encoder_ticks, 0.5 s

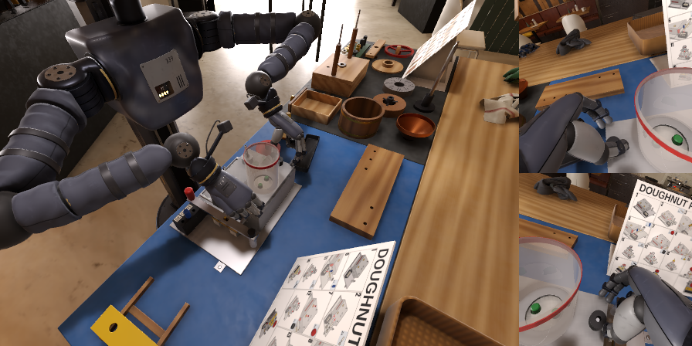R joints 79 51 -87 124 45 -67 94, 510 -116 110, 4 33 -94, 99 -12 0, 31, tips -2 21 122, 23 69 125, 6 66 124, -10 40 66, -21 39 59. L joints 90 39 -101 126 41 -77 121, 496 65 112, 11 -34 -93, -95 -31 0, 34, tips 32 -20 125, 24 -69 125, 7 -69 126, -10 -41 66, -21 -40 59. Torso joints 625. Base. Camera 764 -366 625, -44 50 -75, 79 61 -5
2943,2634,1056,3461,2559,1283,3114,31,-2,21,122,23,69,125,6,66,124,-10,40,66,-21,39,59,3073,2494,901,3483,2519,1172,3424,34,32,-20,125,24,-69,125,7,-69,126,-10,-41,66,-21,-40,59,625,0,0,2048

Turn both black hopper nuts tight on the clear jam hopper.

2955,2703,1033,3497,2635,1404,2952,29,18,25,124,23,69,125,6,69,125,-10,40,66,-21,39,59,3062,2380,915,3504,2547,965,3620,29,13,-24,124,23,-69,125,6,-69,125,-10,-41,66,-21,-40,60,623,0,0,2055
